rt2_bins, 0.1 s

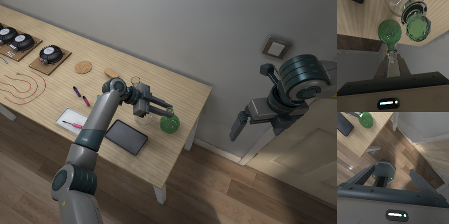R 503 -141 344, 0 0 -100, 0 -100 0, 128. L 733 88 147, -8 -76 -64, 99 -10 0, 31. Camera 275 156 922, 50 -7 -86, -14 -99 0

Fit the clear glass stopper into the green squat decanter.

0 128 128 128 128 128 128 0 128 128 128 128 128 128 255
